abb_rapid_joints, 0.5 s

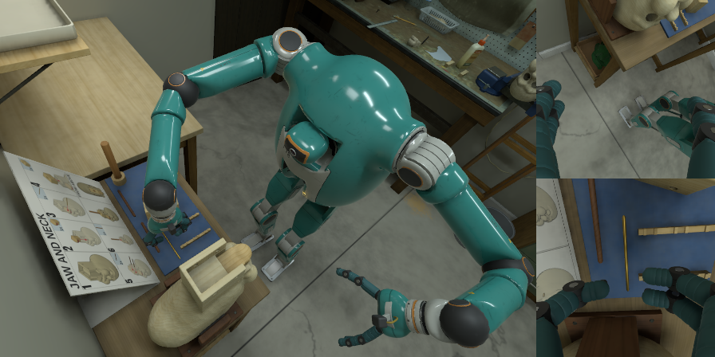R joints 81 33 -76 72 -101 78 55, 530 -85 801, 0 0 -100, -100 -1 0, 30, tips 0 -24 130, 12 23 130, -12 23 130. L joints -12 68 32 123 -76 81 -99, 317 361 966, 26 -53 -80, -54 -77 33, 126, tips 0 75 145, 12 -74 147, -12 -74 147. Torso joints 474. Base. Camera 639 260 1620, -49 -34 -80, -75 63 20
T_ROB_R: MoveAbsJ [80.8,32.8,-75.9,71.7,-101.1,78.2,55.4], vmax, fine, tool0;
T_ROB_R: g_MoveTo 30.2;
T_ROB_R: Set_thumb [0.0,-24.1,129.8];
T_ROB_R: Set_index [11.5,23.4,130.4];
T_ROB_R: Set_middle [-11.5,23.1,130.5];
T_ROB_L: MoveAbsJ [-11.8,68.2,32.1,123.4,-76.3,81.2,-99.2], vmax, fine, tool0;
T_ROB_L: g_MoveTo 126.1;
T_ROB_L: Set_thumb [0.0,75.1,145.4];
T_ROB_L: Set_index [11.5,-74.1,146.5];
T_ROB_L: Set_middle [-11.5,-74.1,146.5];
Set_torso [474.4];
Set_base [0.0,0.0,0.0];

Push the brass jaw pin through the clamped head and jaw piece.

T_ROB_R: MoveAbsJ [76.5,31.4,-78.1,69.2,-105.3,72.4,54.8], vmax, fine, tool0;
T_ROB_R: g_MoveTo 15.6;
T_ROB_R: Set_thumb [0.0,-17.0,129.9];
T_ROB_R: Set_index [11.5,14.8,130.4];
T_ROB_R: Set_middle [-11.5,15.8,130.5];
T_ROB_L: MoveAbsJ [-11.9,68.2,32.1,123.5,-76.3,81.2,-99.1], vmax, fine, tool0;
Set_base [-0.2,-0.2,0.0];
